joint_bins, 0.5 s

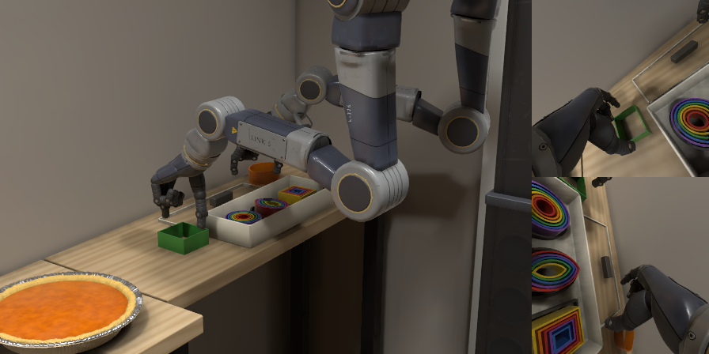R joints -12 7 -6 92 -5 -55 -29, 511 -99 73, 27 -32 -91, 77 64 0, 50, tips 15 3 125, 15 91 125, 7 43 74, -10 41 66, -21 39 60. L joints -26 2 24 97 0 -61 -1, 476 175 58, 0 0 -100, -100 5 0, 50, tips 15 -2 124, 15 -92 125, 6 -44 74, -10 -40 66, -21 -39 60. Torso joints 744. Base. Camera -519 1290 611, 56 -77 -31, -81 -58 -1

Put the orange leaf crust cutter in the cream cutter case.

174 161 155 92 191 119 44 133 128 128 128 128 128 128 128 128 128 128 128 128 128 128 128 128 128 128 128 128 128 128 135 128 128 128 128 128 128 128 128 128 128 128 128 128 128 128 128 128 128 128
